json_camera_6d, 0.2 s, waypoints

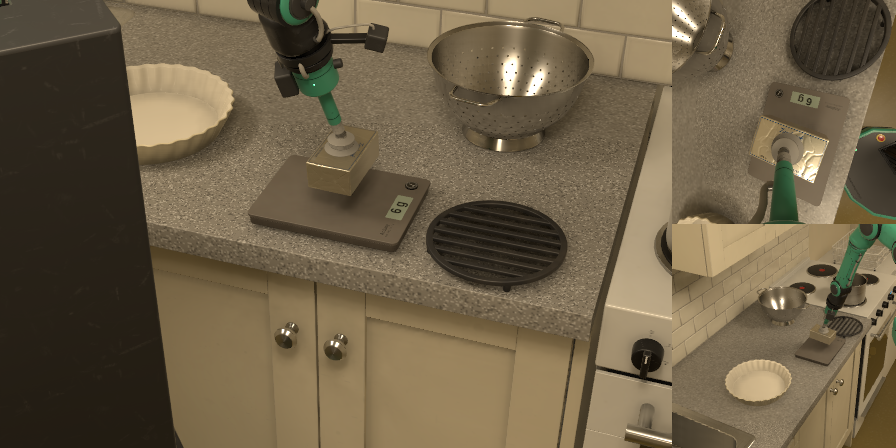R 15 -95 1470, 28 61 74, 1 77 -64, 0. Camera 857, -1 -82 -57
{"arm": {"position": [0.015, -0.095, 1.470], "rotation": [0.961, -0.180, -0.208, 0.006, 0.769, -0.639], "gripper": 0.000}}

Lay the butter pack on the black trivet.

{"arm": {"position": [0.027, -0.094, 1.464], "rotation": [0.957, -0.179, -0.229, -0.007, 0.774, -0.633], "gripper": 0.000}}
